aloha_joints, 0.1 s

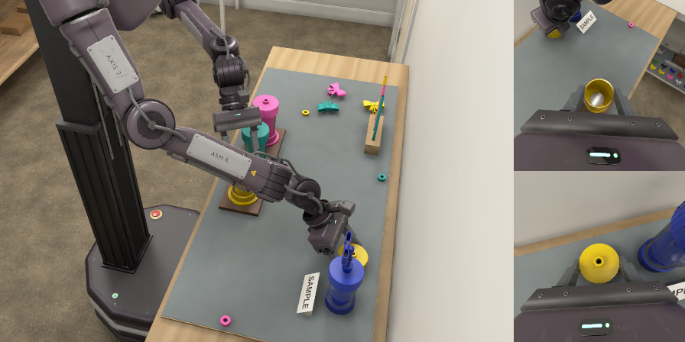R joints 30 18 -47 43 -1 -29 57, 658 -254 834, 63 -12 -77, -18 -98 0, 70. L joints -3 12 -45 101 -22 -47 9, 365 -115 948, 31 -57 -76, -87 -49 0, 55. Torso joints 930. Base. Camera 614 -995 1823, -17 69 -71, 97 24 1
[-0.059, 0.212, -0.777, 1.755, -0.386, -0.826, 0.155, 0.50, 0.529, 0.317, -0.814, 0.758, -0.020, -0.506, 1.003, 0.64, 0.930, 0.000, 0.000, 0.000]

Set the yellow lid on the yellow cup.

[-0.058, 0.212, -0.780, 1.755, -0.383, -0.829, 0.154, 0.59, 0.507, 0.398, -0.783, 0.915, -0.140, -0.574, 0.986, 0.55, 0.930, 0.000, 0.000, 0.000]
